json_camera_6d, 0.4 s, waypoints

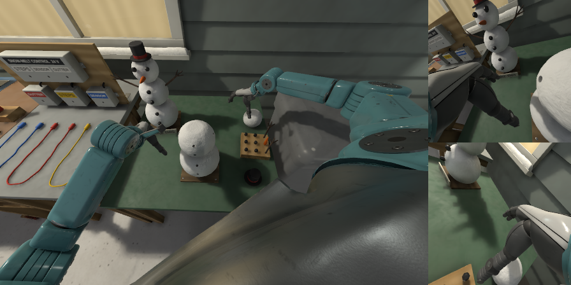R 124 -167 718, -8 65 76, -55 -66 51, 96, tips 15 -28 114, 21 120 116, 4 121 116. L -208 -4 536, 26 42 87, 55 68 -50, 96, tips 15 12 123, 21 -104 125, 4 -106 125. Base. Head -33 54. Camera 651, 0 -59 -81
{"right": {"position": [0.124, -0.167, 0.718], "rotation": [-0.830, 0.375, -0.413, -0.551, -0.664, 0.506], "gripper": 0.096, "thumb": [0.015, -0.028, 0.114], "index": [0.021, 0.120, 0.116], "middle": [0.004, 0.121, 0.116]}, "left": {"position": [-0.208, -0.004, 0.536], "rotation": [0.796, -0.603, 0.055, 0.546, 0.675, -0.496], "gripper": 0.096, "thumb": [0.015, 0.012, 0.123], "index": [0.021, -0.104, 0.125], "middle": [0.004, -0.106, 0.125]}, "base": [0.000, 0.000, 0.000], "head": [-0.577, 0.942]}

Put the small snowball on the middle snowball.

{"right": {"position": [0.223, -0.190, 0.793], "rotation": [-0.769, 0.513, -0.381, -0.639, -0.623, 0.452], "gripper": 0.096, "thumb": [0.015, -0.026, 0.115], "index": [0.021, 0.117, 0.117], "middle": [0.004, 0.118, 0.117]}, "left": {"position": [-0.208, -0.004, 0.536], "rotation": [0.796, -0.603, 0.055, 0.546, 0.675, -0.496], "gripper": 0.096, "thumb": [0.015, 0.012, 0.123], "index": [0.021, -0.105, 0.124], "middle": [0.004, -0.107, 0.125]}, "base": [0.000, 0.000, 0.000], "head": [-0.575, 0.942]}
